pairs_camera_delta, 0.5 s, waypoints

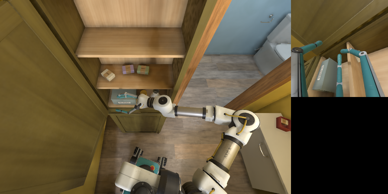R -163 8 787, -90 -10 42, 16 -98 10, 51, tips 0 -73 200, 10 5 199, -9 6 200. Base. Camera 1817, 0 -47 -88

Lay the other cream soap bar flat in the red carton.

position x=-28 y=-95 z=-25 rotation rx=-22.4 ry=+19.7 rz=+23.2 grip=-1 thumb thumb_x=+0 thumb_y=+0 thumb_z=+0 index index_x=+0 index_y=+0 index_z=+0 middle middle_x=+0 middle_y=-1 middle_z=+0 | base forward=+0 left=+0 turn_left=+0.0
